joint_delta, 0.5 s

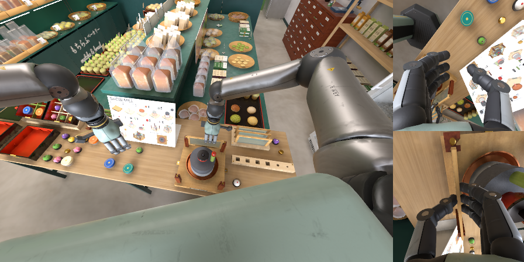R joints 93 31 -119 101 -62 3 -1, 474 -161 162, -10 4 -99, -93 34 10, 0, tips 0 -9 145, 23 8 146, 0 8 146, -23 9 146. L joints 116 49 -122 122 -72 9 0, 447 251 307, -1 -1 -100, 94 34 -1, 31, tips 0 25 145, 23 -24 146, 0 -24 146, -23 -23 146. Torso joints 930. Base. Camera 126 -13 804, 54 -11 -83, -19 -98 0

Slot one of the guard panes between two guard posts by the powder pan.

R474493493478518484486500t500528483i500482491m500484492r500484492 L501500501500499501500501t500500500i500500500m500500500r500501500 B500500500
